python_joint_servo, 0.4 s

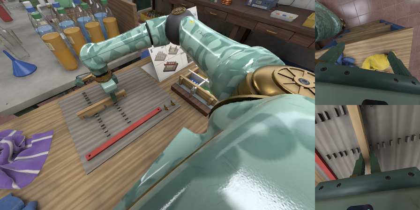R joints 100 34 -104 92 117 -91 4, 529 -177 881, 0 0 -100, 99 -17 0, 13. L joints 83 128 -72 117 135 -107 -10, 205 578 1012, 1 0 -100, 58 82 1, 110. Torso joints 285. Base. Head -48 54. Camera 137 -54 1310, 39 -44 -81, -74 -67 0
right.servo_j([1.751, 0.601, -1.822, 1.600, 2.046, -1.588, 0.063])
right.gripper.move(0.013)
left.servo_j([1.440, 2.226, -1.262, 2.047, 2.359, -1.867, -0.172])
left.gripper.move(0.110)
torso.move(0.285)
base.move(0.000, 0.000, 0.000)
head.move(-0.836, 0.943)

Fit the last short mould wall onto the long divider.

right.servo_j([1.975, 0.796, -1.862, 1.798, 2.224, -1.704, 0.222])
right.gripper.move(0.000)
left.servo_j([1.440, 2.227, -1.261, 2.048, 2.360, -1.867, -0.171])
